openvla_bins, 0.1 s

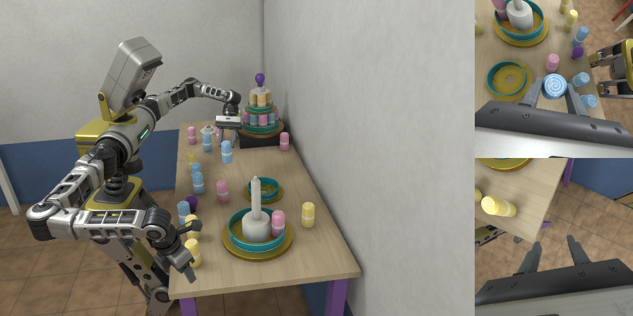R -144 314 1004, 23 75 62, 68 33 -66, 51. L -46 -58 1555, -11 98 -17, -97 -8 22, 44. Base. Camera 1707, -5 -87 -48

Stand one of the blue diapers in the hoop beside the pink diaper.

128 128 128 128 128 128 118 137 134 114 128 123 126 96 128 128 128
